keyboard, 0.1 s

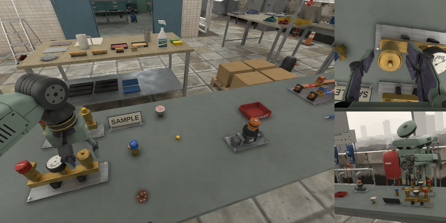R -263 420 275, 0 100 0, -92 0 -39, 62. Base. Head -7 40. Camera 538, 0 65 76, 100 0 0

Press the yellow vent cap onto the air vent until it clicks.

-
